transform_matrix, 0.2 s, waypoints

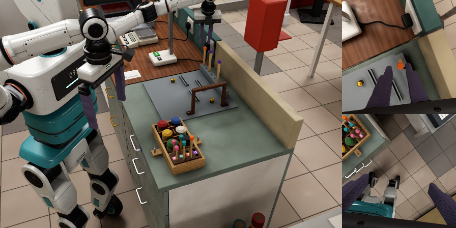R 410 -158 422, 0 0 -100, 0 -100 0, 128. L 355 738 199, -7 10 -99, 85 53 -1, 27. Base. Camera 905 -733 1024, -35 68 -64, 89 45 -1
right matrix: 1.000 0.000 0.001 0.410 0.000 -1.000 0.002 -0.158 0.001 -0.002 -1.000 0.422; gripper: 0.128
left matrix: -0.521 0.851 -0.069 0.355 0.845 0.525 0.097 0.738 0.119 -0.007 -0.993 0.199; gripper: 0.027
base: 0.000 0.000 0.000

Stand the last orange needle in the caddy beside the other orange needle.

right matrix: 1.000 -0.001 0.000 0.410 -0.001 -1.000 0.001 -0.158 0.000 -0.001 -1.000 0.422
left matrix: -0.521 0.851 -0.066 0.357 0.844 0.525 0.107 0.741 0.126 0.000 -0.992 0.198
